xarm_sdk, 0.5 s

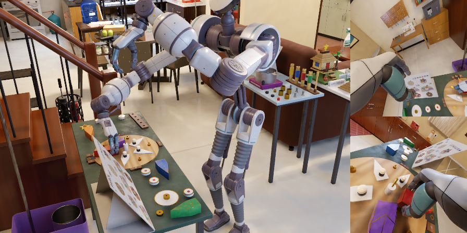R 673 -248 845, 1 1 -100, 30 95 1, 51, tips 22 21 153, 30 93 155, 6 93 155. L 694 6 1371, -1 0 -100, -100 0 1, 50, tips 22 -23 153, 30 -93 155, 6 -93 154. Camera 1435 1262 1819, -56 -70 -43, -77 64 -3
right.set_servo_cartesian([673.3, -248.1, 845.0, 179.4, 0.6, 162.6])
right.set_gripper_position(367)
right.move_thumb(21.5, 21.1, 153.2)
right.move_index(30.2, 92.8, 154.8)
right.move_middle(6.0, 92.8, 154.9)
left.set_servo_cartesian([693.6, 6.4, 1370.5, 179.6, -0.1, -90.0])
left.set_gripper_position(358)
left.move_thumb(21.6, -22.8, 153.1)
left.move_index(29.6, -93.2, 154.7)
left.move_middle(6.1, -93.3, 154.3)

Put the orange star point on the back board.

right.set_servo_cartesian([673.2, -250.8, 866.9, 179.9, 0.1, 161.8])
right.set_gripper_position(555)
right.move_thumb(21.5, 9.2, 153.2)
right.move_index(30.2, 107.0, 154.8)
right.move_middle(5.9, 107.1, 154.9)
left.set_servo_cartesian([693.6, 6.5, 1370.7, 179.6, -0.1, -90.0])
left.set_gripper_position(362)
left.move_thumb(21.6, -22.3, 153.6)
left.move_index(29.6, -94.1, 154.8)
left.move_middle(6.0, -93.2, 154.9)
